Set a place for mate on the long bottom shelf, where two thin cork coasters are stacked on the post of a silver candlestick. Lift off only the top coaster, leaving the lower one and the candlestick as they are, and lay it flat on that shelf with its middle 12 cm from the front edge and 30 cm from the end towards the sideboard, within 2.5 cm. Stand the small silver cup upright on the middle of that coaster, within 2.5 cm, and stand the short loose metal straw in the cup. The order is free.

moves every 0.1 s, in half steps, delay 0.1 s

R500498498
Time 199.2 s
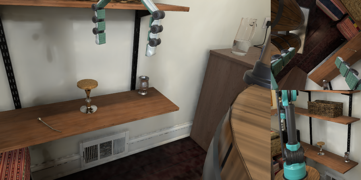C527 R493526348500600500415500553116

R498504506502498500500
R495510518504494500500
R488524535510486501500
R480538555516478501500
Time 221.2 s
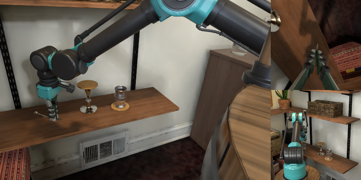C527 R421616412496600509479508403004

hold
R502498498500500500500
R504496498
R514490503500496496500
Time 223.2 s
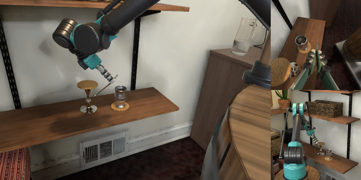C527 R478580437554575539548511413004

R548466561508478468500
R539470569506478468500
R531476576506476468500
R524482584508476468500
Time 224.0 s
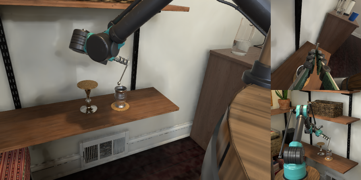C527 R490572466563546563573492432004

hold
hold
hold
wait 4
R500512498
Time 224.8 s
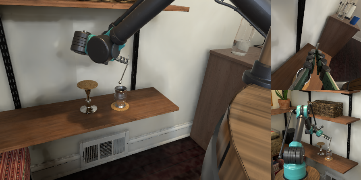C527 R490572468562544564575491434004

R500530498
R500550498
R502564498
R500572498
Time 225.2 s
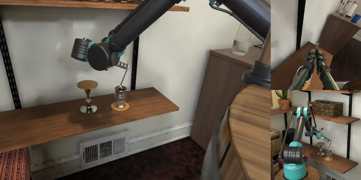C527 R490580468562544565575491434004

R500570498500502500500
R500558498
R502542498
R502528498
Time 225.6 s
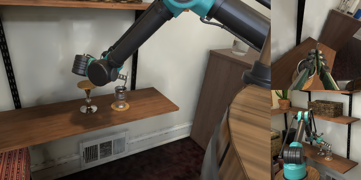C527 R490595468563543564574491434004

R500518498500500502526
R500508500
hold
hold
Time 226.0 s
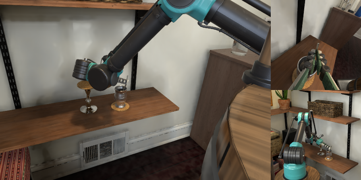C527 R490598468563544564574491434004

hold
hold
hold
hold
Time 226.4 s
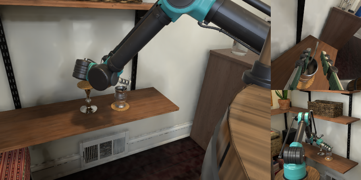C527 R490599468563544564574491434032

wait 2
R493492489
R483484481
R468472466
R457462453
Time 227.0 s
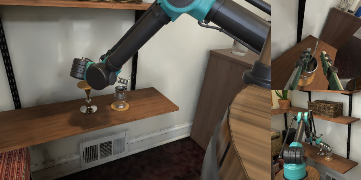C527 R488597465563544564574491433032

R451454449
R455452453
R468462464
R480474477
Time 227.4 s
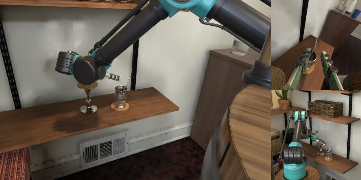C527 R478588455563544564574491434032

R491488489
R498494496
hold
hold
hold
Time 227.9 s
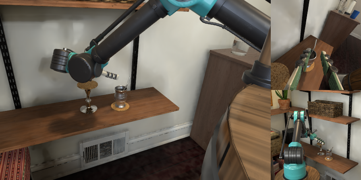C527 R476586453563544564574491434032

hold
hold
hold
hold
hold
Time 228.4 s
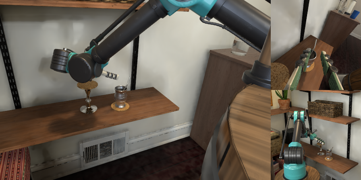C527 R476586453563544564574491434032

hold
hold
hold
hold
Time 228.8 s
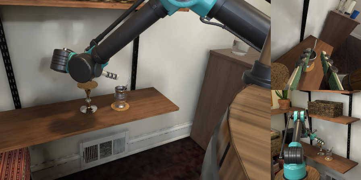C527 R476586453563544564574491434032

hold
hold
hold
hold
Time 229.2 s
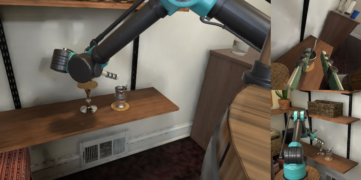C527 R476586453563544564574491434032

done
